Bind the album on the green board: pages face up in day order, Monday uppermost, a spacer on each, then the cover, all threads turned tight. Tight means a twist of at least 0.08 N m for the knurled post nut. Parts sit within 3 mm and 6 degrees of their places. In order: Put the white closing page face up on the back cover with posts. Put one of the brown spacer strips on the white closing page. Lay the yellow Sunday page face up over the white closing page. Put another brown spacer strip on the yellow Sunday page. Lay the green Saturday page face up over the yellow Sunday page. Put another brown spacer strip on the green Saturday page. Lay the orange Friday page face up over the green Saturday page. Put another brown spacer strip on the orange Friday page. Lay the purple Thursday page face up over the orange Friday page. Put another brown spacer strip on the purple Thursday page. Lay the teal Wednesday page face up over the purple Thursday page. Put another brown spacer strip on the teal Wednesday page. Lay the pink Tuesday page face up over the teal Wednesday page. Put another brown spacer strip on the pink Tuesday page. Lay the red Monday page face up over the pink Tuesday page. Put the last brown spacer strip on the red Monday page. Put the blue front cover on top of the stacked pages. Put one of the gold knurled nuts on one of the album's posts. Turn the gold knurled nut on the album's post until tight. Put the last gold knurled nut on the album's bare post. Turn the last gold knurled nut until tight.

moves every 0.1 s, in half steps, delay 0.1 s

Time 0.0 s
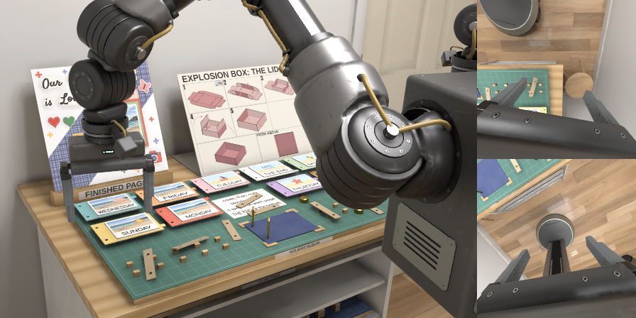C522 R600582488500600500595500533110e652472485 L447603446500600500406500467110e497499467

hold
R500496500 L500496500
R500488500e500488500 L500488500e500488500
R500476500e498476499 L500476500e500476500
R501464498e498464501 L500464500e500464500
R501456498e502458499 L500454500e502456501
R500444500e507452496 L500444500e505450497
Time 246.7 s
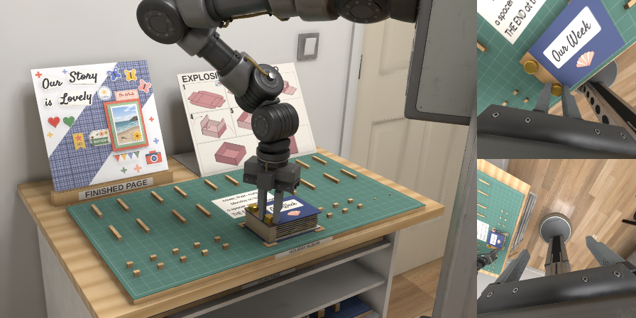C522 R647536504500600500595500470110e688425471 L517636510500600500580500440021e464529517

L498500499500618500500
L498500499500620500500
L498500499500618500500
L498500499500618500500
L498500499500612500510
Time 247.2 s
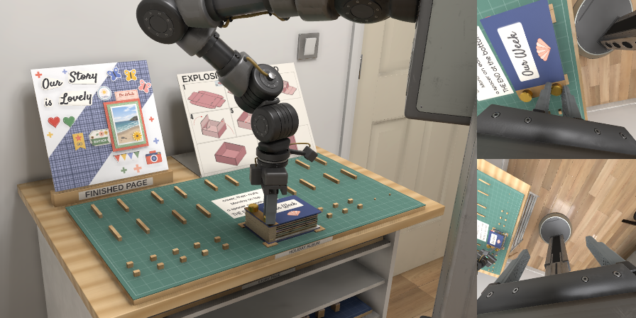C522 R647536504500600500595500470110e688425471 L517636510500600500488500401021e464529516

L500500500500572500506
L500500500500530500500
hold
L500500500
hold
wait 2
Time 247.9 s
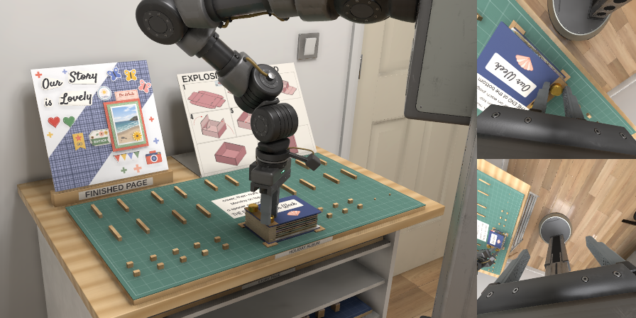C522 R647536504500600500595500470110e688425471 L516636510500600500457500410027e464529516

L500500500500454500500e503498505
L500500500500408500500
L500500500500384500500
L500500500500380500500
L500500500500380500500
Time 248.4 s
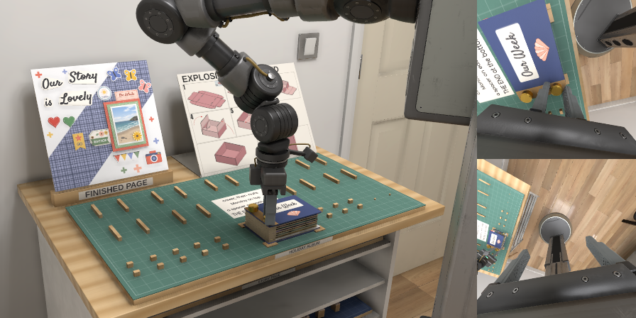C522 R647536504500600500595500470110e688425471 L516637510500600500527500404027e464529516

L500500500500380500500
L501500498500380500500
L500498500500380500500e506498506
L500498500500380500500
L501500502500382500500
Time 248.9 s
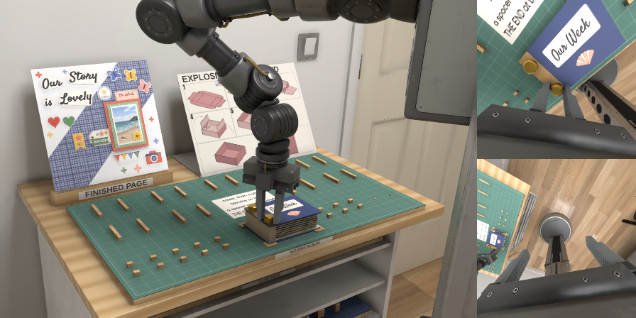C522 R647536504500600500595500470110e688425471 L516636510500600500597500476027e464529517

L500500500498382499500
L501500498500382500500
L501500498500382500500
L502500501500382500500
L500500500500382500500
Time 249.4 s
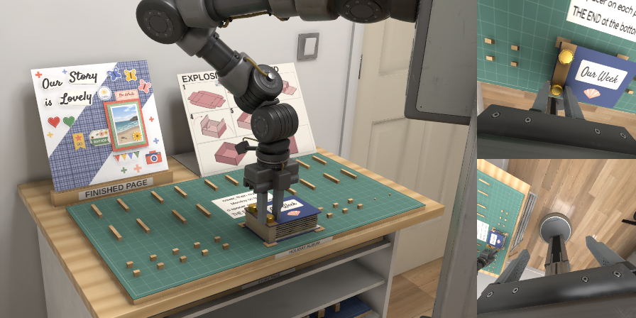C522 R647536504500600500595500470110e688425472 L517637510500600500570500571027e464529516

L500500500500380500500
L500498500500380500500e503498505
L500498500498380499500
L500500500498380499500
L501500498500380500500
